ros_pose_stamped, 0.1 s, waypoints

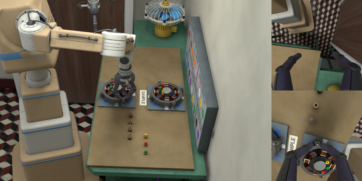R 380 -238 902, -1 1 -100, -100 5 1, 19, tips 0 -18 146, 0 18 146. L 342 272 986, 0 0 -100, 12 99 0, 89, tips 0 53 146, 0 -52 147. Base. Camera 62 -1450 2049, 22 72 -66, 96 -27 3
right_pose: {position: {x: 0.3797, y: -0.2382, z: 0.9021}, orientation: {x: 0.689, y: -0.724, z: -0.008, w: 0.002}}
right_gripper: {position: 0.0192}
right_thumb: {thumb_x: 0.0000, thumb_y: -0.0180, thumb_z: 0.1462}
right_index: {index_x: 0.0000, index_y: 0.0178, index_z: 0.1464}
left_pose: {position: {x: 0.3418, y: 0.2721, z: 0.9861}, orientation: {x: 0.060, y: 0.998, z: -0.001, w: 0.000}}
left_gripper: {position: 0.0891}
left_thumb: {thumb_x: 0.0000, thumb_y: 0.0532, thumb_z: 0.1464}
left_index: {index_x: 0.0000, index_y: -0.0524, index_z: 0.1469}
base: {forward: 0.0000, left: 0.0000, turn_left: 0.000}

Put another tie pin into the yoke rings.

right_pose: {position: {x: 0.3855, y: -0.2652, z: 0.9154}, orientation: {x: 0.654, y: -0.757, z: -0.003, w: 0.002}}
right_gripper: {position: 0.0190}
right_thumb: {thumb_x: 0.0000, thumb_y: -0.0179, thumb_z: 0.1462}
right_index: {index_x: 0.0000, index_y: 0.0179, index_z: 0.1464}
left_pose: {position: {x: 0.3417, y: 0.2715, z: 0.9863}, orientation: {x: 0.061, y: 0.998, z: 0.001, w: 0.001}}
left_gripper: {position: 0.0895}
left_thumb: {thumb_x: 0.0000, thumb_y: 0.0542, thumb_z: 0.1462}
left_index: {index_x: 0.0000, index_y: -0.0521, index_z: 0.1470}
